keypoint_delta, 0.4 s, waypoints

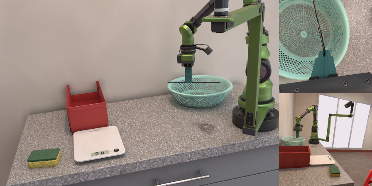R 187 414 1270, 0 100 0, -24 0 -97, 3. Camera 540, -2 34 94, 100 7 0

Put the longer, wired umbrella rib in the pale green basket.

R541511568501500505499500496
